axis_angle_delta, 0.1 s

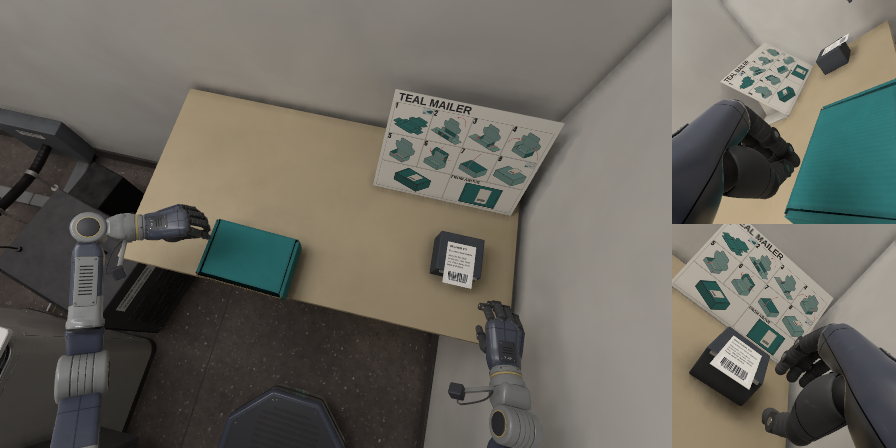R 621 -404 1018, 47 6 -88, 88 11 47, 36, tips 15 21 124, 21 72 125, 4 73 125, -12 73 122, -27 75 109. L 640 292 1004, 22 -41 -88, -42 78 -47, 0, tips 14 -49 121, 22 -51 126, 4 -49 124, -13 -51 122, -27 -53 110. Base. Camera 473 -93 1883, 31 8 -95, 27 -96 0

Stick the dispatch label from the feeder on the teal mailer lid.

right position: 0.0 0.1 -0.2; rotation: 0.32 -0.95 0.00 0.4; gripper: 3.7; thumb: 0.0 0.0 0.0; index: 0.0 0.0 0.0; middle: 0.0 0.0 0.0; ring: 0.0 0.0 0.0; little: 0.0 0.0 0.0
left position: 0.0 0.0 0.0; thumb: 0.5 -2.6 -1.5; index: -0.3 2.0 -1.0; middle: 0.0 0.8 -0.4; ring: 0.0 0.1 0.0; little: 0.0 0.0 0.0
base: 0.0 0.0 0.0
